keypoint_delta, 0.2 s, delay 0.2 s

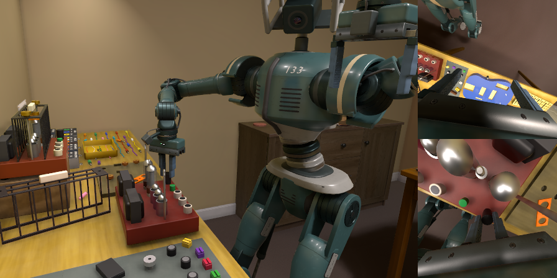R -130 360 931, 0 100 0, -91 0 42, 24. L 273 28 519, 0 100 0, 56 0 -83, 110. Base. Camera 437, 1 25 97, 100 -2 0

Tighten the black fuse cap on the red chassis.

R500500500466500499535500501 L500500500 B500500500
